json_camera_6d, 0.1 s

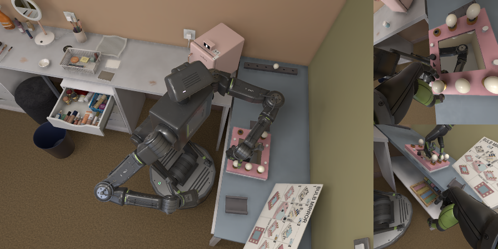R 14 363 1374, -3 24 97, 97 -21 8, 26, tips 15 18 124, 15 75 126, 6 43 74, -10 40 66, -21 39 59. L 272 206 1436, 9 76 64, 22 61 -76, 44, tips 15 -16 124, 24 -75 126, 7 -75 125, -10 -41 59, -22 -40 53. Base. Camera 1441, 0 -49 -87
{"right": {"position": [0.014, 0.363, 1.374], "rotation": [-0.226, -0.948, 0.225, 0.974, -0.213, 0.081], "gripper": 0.026, "thumb": [0.015, 0.018, 0.124], "index": [0.015, 0.075, 0.126], "middle": [0.006, 0.043, 0.074], "ring": [-0.010, 0.040, 0.066], "little": [-0.021, 0.039, 0.059]}, "left": {"position": [0.272, 0.206, 1.436], "rotation": [0.971, -0.212, 0.108, 0.218, 0.614, -0.759], "gripper": 0.044, "thumb": [0.015, -0.016, 0.124], "index": [0.024, -0.075, 0.126], "middle": [0.007, -0.075, 0.125], "ring": [-0.010, -0.041, 0.059], "little": [-0.022, -0.040, 0.053]}, "base": [0.000, 0.000, 0.000]}

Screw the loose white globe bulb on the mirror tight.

{"right": {"position": [0.014, 0.363, 1.374], "rotation": [-0.226, -0.948, 0.225, 0.974, -0.213, 0.080], "gripper": 0.026, "thumb": [0.015, 0.018, 0.124], "index": [0.015, 0.075, 0.126], "middle": [0.006, 0.043, 0.074], "ring": [-0.010, 0.040, 0.066], "little": [-0.022, 0.039, 0.059]}, "left": {"position": [0.270, 0.207, 1.436], "rotation": [0.763, -0.568, 0.308, 0.600, 0.447, -0.664], "gripper": 0.043, "thumb": [0.015, -0.017, 0.124], "index": [0.024, -0.075, 0.126], "middle": [0.007, -0.076, 0.125], "ring": [-0.010, -0.040, 0.064], "little": [-0.021, -0.039, 0.056]}, "base": [0.000, 0.000, 0.000]}
